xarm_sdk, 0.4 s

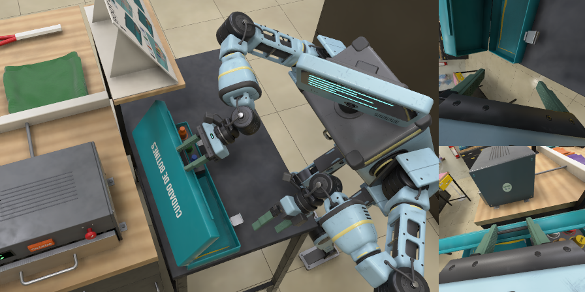R 637 -56 217, 88 -2 -48, -2 -100 0, 60. L 475 196 130, 71 0 -70, -70 2 -71, 110. Base. Camera 842 583 1278, -25 -50 -83, -92 38 5
right.set_servo_cartesian([637.1, -56.4, 216.6, 179.7, -61.2, -0.7])
right.set_gripper_position(464)
left.set_servo_cartesian([475.4, 196.4, 129.7, -134.8, 0.6, -90.7])
left.set_gripper_position(850)
base.move(0.0, 0.0, 0.0)

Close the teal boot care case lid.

right.set_servo_cartesian([610.9, -56.3, 202.7, 179.7, -63.7, -1.1])
right.set_gripper_position(448)
left.set_servo_cartesian([474.9, 195.9, 130.0, -134.7, 0.6, -90.7])
base.move(0.0, -0.2, 0.0)
